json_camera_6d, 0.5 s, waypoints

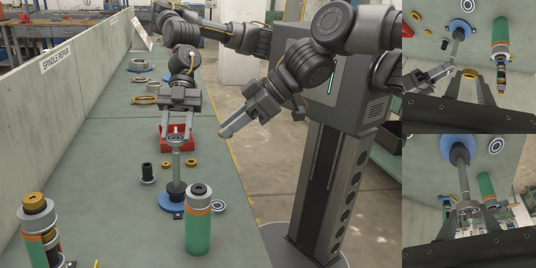R -62 3 739, -9 94 -32, 99 6 -8, 46. L 55 -12 648, -72 59 37, -10 44 -89, 30. Base. Camera 1353, 2 -90 -44
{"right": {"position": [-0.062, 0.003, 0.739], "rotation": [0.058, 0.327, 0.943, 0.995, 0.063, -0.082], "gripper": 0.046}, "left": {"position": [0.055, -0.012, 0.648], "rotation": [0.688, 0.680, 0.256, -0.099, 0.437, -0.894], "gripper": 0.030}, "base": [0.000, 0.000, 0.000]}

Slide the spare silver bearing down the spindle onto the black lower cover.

{"right": {"position": [-0.064, 0.075, 0.775], "rotation": [0.060, 0.318, 0.946, 0.994, 0.063, -0.084], "gripper": 0.036}, "left": {"position": [0.056, -0.012, 0.648], "rotation": [0.687, 0.680, 0.256, -0.099, 0.436, -0.894], "gripper": 0.000}, "base": [0.000, 0.000, 0.000]}
